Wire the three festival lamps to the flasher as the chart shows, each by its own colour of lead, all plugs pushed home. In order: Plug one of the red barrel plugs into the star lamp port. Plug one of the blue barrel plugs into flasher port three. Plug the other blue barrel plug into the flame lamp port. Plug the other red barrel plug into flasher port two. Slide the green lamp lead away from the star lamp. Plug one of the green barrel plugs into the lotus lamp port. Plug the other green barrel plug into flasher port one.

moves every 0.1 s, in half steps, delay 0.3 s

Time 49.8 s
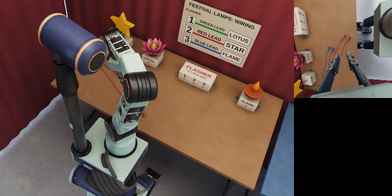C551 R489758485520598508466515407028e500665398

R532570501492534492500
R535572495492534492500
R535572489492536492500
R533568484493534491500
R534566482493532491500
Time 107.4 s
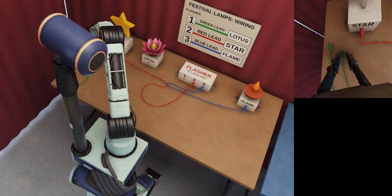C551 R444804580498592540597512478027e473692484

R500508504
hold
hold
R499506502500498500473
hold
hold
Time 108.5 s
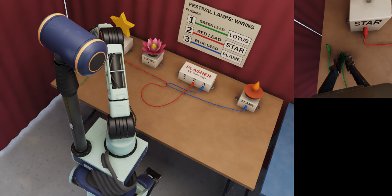C551 R444811583498592540597512479012e472697488

R529456484499504502500
R550442474498506504500
R566448463497508503500
R580466456495508502500
R584486451492510503500
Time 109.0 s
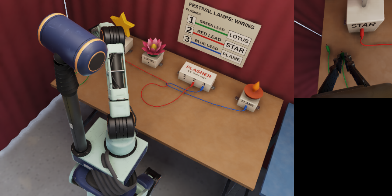C551 R447807581497592540597513478011e475693485

R590498452491510501500
R591502450492510499500
R591506450495510496500
R588506451497512492500
R586504452498512490500
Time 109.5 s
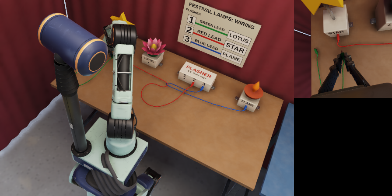C551 R468799569498593536594514469011e487682475

R590504453499512487500
R593508461499512487500
R586512476499512487500
R580518502500512489500
R566522524501510492500
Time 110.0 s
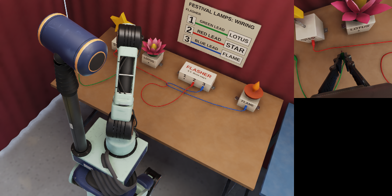C551 R493800556509594534591506459011e491676466

R546522535
R528518532501502498500
R514508519502502501500
hold
hold
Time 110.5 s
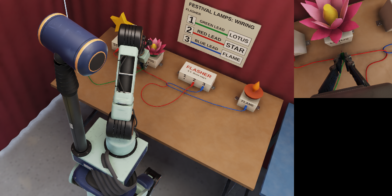C551 R512805557519593533587499451011e493680471

R500500500
R501500503
R503500508
R505500513
R508502512
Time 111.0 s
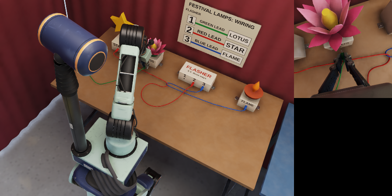C551 R514806560519592533587500451011e494681473

R507502509
R505500509
R505498509
R506500511
R507500514
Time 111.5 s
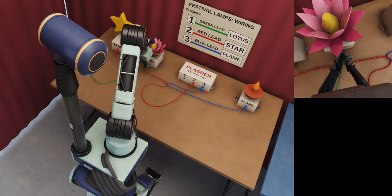C551 R516807563519592533587500451011e495683474

R509500515
R510500517
R512500518
R511500520
hold
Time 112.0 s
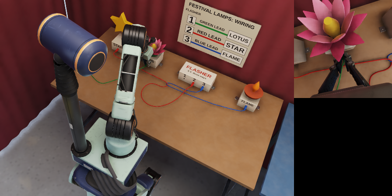C551 R516806564518593532587500451011e496684476

hold
R504500506
R502500501
R499500497
R498498495
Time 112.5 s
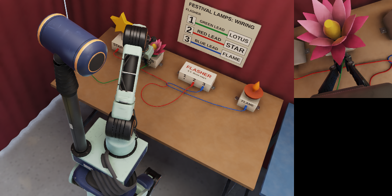C551 R517806565518593532587500451011e497685477

hold
hold
R498498495500500500515
hold
hold
